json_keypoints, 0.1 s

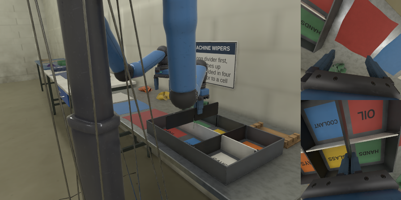R 431 -129 129, 0 0 -100, 38 92 0, 9. L 561 160 186, 0 0 -100, 0 100 0, 94. Base. Camera -548 -556 512, 77 57 -29, 58 -81 -5
{"right": {"points": [431.1, -129.4, 248.7, 425.5, -142.4, 128.6, 436.6, -115.7, 128.7]}, "left": {"points": [560.7, 159.6, 306.5, 560.7, 216.6, 186.5, 560.7, 102.6, 186.5]}, "base": [0.0, 0.0, 0.000]}

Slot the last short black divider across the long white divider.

{"right": {"points": [430.1, -130.0, 243.3, 427.2, -138.9, 123.3, 434.9, -120.4, 123.4]}, "left": {"points": [560.7, 159.5, 306.5, 560.7, 216.5, 186.6, 560.7, 102.5, 186.5]}, "base": [0.0, 0.2, 0.000]}
